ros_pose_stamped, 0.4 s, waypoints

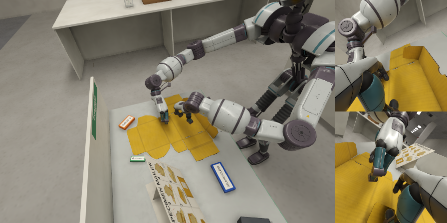R 879 -36 46, 2 17 -99, 12 98 17, 32, tips 24 22 134, 24 93 135, 8 55 93. L 777 20 73, 0 0 -100, -33 94 0, 39, tips 26 -17 134, 23 -99 139, 8 -54 93. Base. Camera 1061 720 904, -19 -68 -71, -94 34 -8
right_pose: {position: {x: 0.8787, y: -0.0364, z: 0.0458}, orientation: {x: 0.059, y: 0.995, z: 0.085, w: 0.005}}
right_gripper: {position: 0.0315}
right_thumb: {thumb_x: 0.0244, thumb_y: 0.0219, thumb_z: 0.1340}
right_index: {index_x: 0.0244, index_y: 0.0930, index_z: 0.1349}
right_middle: {middle_x: 0.0081, middle_y: 0.0547, middle_z: 0.0931}
left_pose: {position: {x: 0.7767, y: 0.0197, z: 0.0733}, orientation: {x: -0.169, y: 0.986, z: 0.000, w: 0.002}}
left_gripper: {position: 0.0394}
left_thumb: {thumb_x: 0.0261, thumb_y: -0.0172, thumb_z: 0.1337}
left_index: {index_x: 0.0230, index_y: -0.0994, index_z: 0.1385}
left_middle: {middle_x: 0.0085, middle_y: -0.0545, middle_z: 0.0926}
base: {forward: 0.0000, left: 0.0000, turn_left: 0.000}

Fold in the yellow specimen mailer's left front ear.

right_pose: {position: {x: 0.8008, y: -0.0649, z: 0.0560}, orientation: {x: 0.095, y: 0.994, z: 0.054, w: 0.003}}
right_gripper: {position: 0.0295}
right_thumb: {thumb_x: 0.0244, thumb_y: 0.0234, thumb_z: 0.1331}
right_middle: {middle_x: 0.0080, middle_y: 0.0548, middle_z: 0.0931}
left_pose: {position: {x: 0.6985, y: 0.0734, z: 0.1124}, orientation: {x: -0.243, y: 0.968, z: -0.067, w: 0.023}}
left_gripper: {position: 0.0299}
left_thumb: {thumb_x: 0.0248, thumb_y: -0.0234, thumb_z: 0.1336}
left_index: {index_x: 0.0243, index_y: -0.0928, index_z: 0.1348}
base: {forward: -0.0004, left: -0.0001, turn_left: 0.000}
